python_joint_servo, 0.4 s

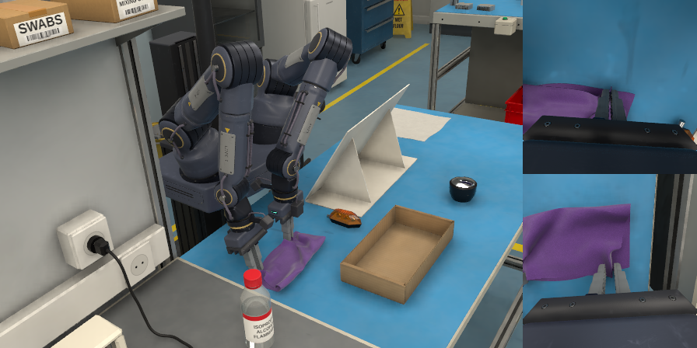R joints -4 50 -33 135 -31 -21 9, 326 -274 19, 21 3 -98, 9 -100 -1, 14. L joints -32 73 18 102 -62 37 -75, 307 -111 17, 0 0 -100, -9 100 0, 3. Torso joints 587. Base. Camera 1096 -1091 880, -59 66 -47, 78 63 -8
right.servo_j([-0.066, 0.881, -0.575, 2.351, -0.540, -0.358, 0.152])
right.gripper.move(0.014)
left.servo_j([-0.551, 1.274, 0.308, 1.785, -1.086, 0.651, -1.317])
left.gripper.move(0.003)
torso.move(0.587)
base.move(0.000, 0.000, 0.000)

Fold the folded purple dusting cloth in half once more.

right.servo_j([-0.068, 0.885, -0.575, 2.348, -0.538, -0.359, 0.152])
left.servo_j([-0.550, 1.273, 0.309, 1.784, -1.084, 0.653, -1.320])
left.gripper.move(0.014)
